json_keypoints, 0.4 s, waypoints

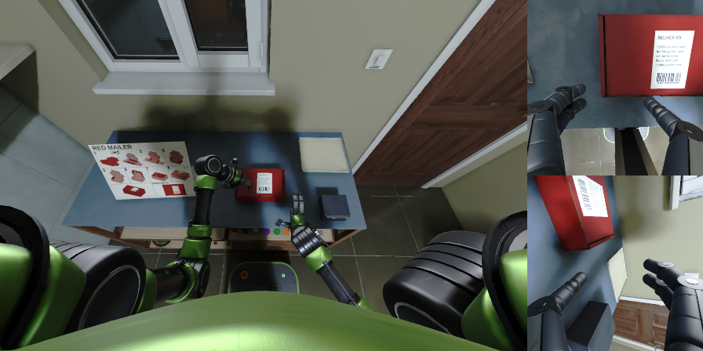R 403 -129 151, 94 -1 -34, 34 -9 94, 78, tips 0 -48 146, 12 47 147, -12 47 147. L 484 118 150, 20 -2 -98, -11 -99 0, 80, tips 0 49 145, 12 -48 147, -12 -48 147. Base. Camera 98 1 911, 50 0 -86, 1 -100 0
{"right": {"points": [289.9, -127.3, 191.9, 386.3, -124.4, 105.2, 419.3, -133.4, 197.4], "thumb": [0.0, -48.5, 145.7], "index": [11.5, 47.1, 146.9], "middle": [-11.5, 46.8, 146.9]}, "left": {"points": [459.8, 121.0, 267.1, 478.2, 68.1, 149.7, 489.4, 167.8, 149.5], "thumb": [0.0, 49.2, 145.4], "index": [11.5, -48.1, 146.8], "middle": [-11.5, -48.1, 146.7]}, "base": [0.0, 0.0, 0.000]}

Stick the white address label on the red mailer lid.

{"right": {"points": [289.9, -127.4, 191.4, 386.2, -124.5, 104.4, 419.4, -133.6, 197.0], "thumb": [0.0, -48.8, 145.7], "index": [11.5, 47.2, 146.8], "middle": [-11.5, 47.2, 146.9]}, "left": {"points": [428.5, 208.7, 294.4, 460.1, 159.0, 178.5, 477.9, 256.9, 184.3], "thumb": [0.0, 49.4, 145.4], "index": [11.5, -48.2, 146.5], "middle": [-11.5, -47.6, 146.5]}}
